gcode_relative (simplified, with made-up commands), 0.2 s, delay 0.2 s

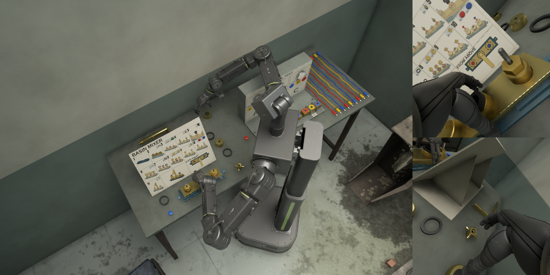R 484 -278 141, 0 0 -100, 71 71 0, 79, tips 12 -7 104, 20 85 105, 5 85 105, -8 34 55, -18 33 50. L 398 131 48, 6 3 -100, -72 70 -2, 79, tips 12 7 104, 20 -85 105, 6 -84 106, -8 -34 52, -18 -33 47. Base. Camera 57 791 1692, 20 -49 -85, -96 -26 -8

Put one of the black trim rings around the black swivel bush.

T1 G91 G1 X0.0 Y0.0 Z0.0 A0.0 B0.0 C0.0 S79.3
T2 G91 G1 X-0.4 Y-0.6 Z9.4 A0.0 B0.0 C0.0 S79.0
